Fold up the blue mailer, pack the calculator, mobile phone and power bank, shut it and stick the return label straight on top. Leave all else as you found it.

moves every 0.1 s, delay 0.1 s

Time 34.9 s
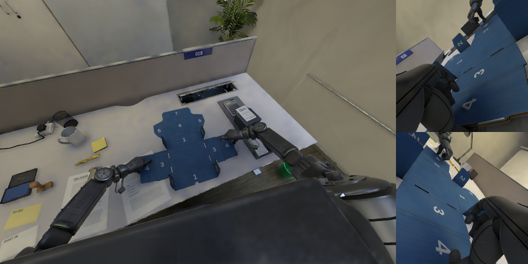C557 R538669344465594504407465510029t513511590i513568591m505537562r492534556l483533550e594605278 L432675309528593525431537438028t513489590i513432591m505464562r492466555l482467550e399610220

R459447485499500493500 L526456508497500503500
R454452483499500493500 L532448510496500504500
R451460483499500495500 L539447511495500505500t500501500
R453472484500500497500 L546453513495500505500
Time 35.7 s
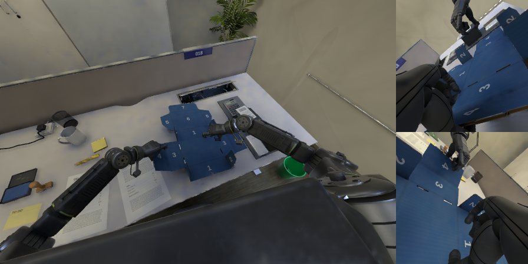C557 R514648335475597503404475510029t513511590i513568591m505537562r492534556l483533550e598599281 L457650317519597517428526436029t513490591i513432591m505464562r492466555l482467550e395606231

R523483506500500500500 L512492503t500499500
R523473506499500497500 L492489496
R515467504499500495500 L478483492
R507473501 L477473492498499502500
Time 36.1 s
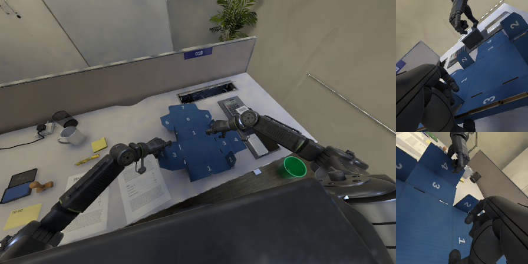C557 R520641337477597503403477510029t513511590i513568591m505537562r492534556l483533550e602594282 L457646317519597517428526436029t513489591i513432591m505464562r492466555l482467550e394605231

R502484500500500497500 L484468495496500504500
L493473497
hold
L500493499499500501500
